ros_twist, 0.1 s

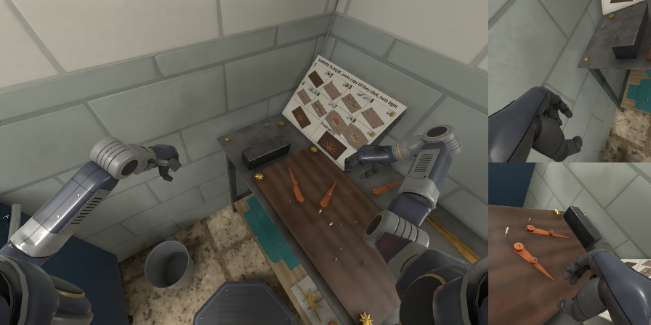R 503 -393 96, -2 8 -100, 44 90 7, 29, tips 15 25 124, 24 69 126, 6 68 126, -10 40 66, -21 39 60. L 471 228 153, 0 1 -100, -99 16 0, 21, tips 15 -22 124, 15 -72 125, 7 -43 74, -10 -40 66, -21 -39 60. Base. Head 0 53. Camera 108 0 680, 60 0 -80, 0 -100 0

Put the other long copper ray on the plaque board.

right_twist: {linear: {x: -0.005, y: -0.269, z: -0.019}, angular: {x: -0.06, y: 0.00, z: -1.16}}
right_gripper: {position: 0.029}
right_thumb: {thumb_x: 0.000, thumb_y: 0.000, thumb_z: 0.000}
right_index: {index_x: 0.000, index_y: 0.000, index_z: 0.000}
right_middle: {middle_x: 0.000, middle_y: 0.000, middle_z: 0.000}
right_ring: {ring_x: 0.000, ring_y: 0.000, ring_z: 0.000}
right_little: {little_x: 0.000, little_y: 0.000, little_z: 0.000}
left_twist: {linear: {x: 0.000, y: 0.000, z: 0.000}, angular: {x: 0.00, y: 0.00, z: 0.00}}
left_gripper: {position: 0.021}
left_thumb: {thumb_x: 0.000, thumb_y: 0.000, thumb_z: 0.000}
left_index: {index_x: 0.000, index_y: 0.000, index_z: 0.000}
left_middle: {middle_x: 0.000, middle_y: 0.000, middle_z: 0.000}
left_ring: {ring_x: 0.000, ring_y: 0.000, ring_z: 0.000}
left_little: {little_x: 0.000, little_y: 0.000, little_z: 0.000}
cmd_vel: {linear: {x: 0.000, y: 0.000}, angular: {z: 0.00}}
head: {pan: 0.00, tilt: 0.00}
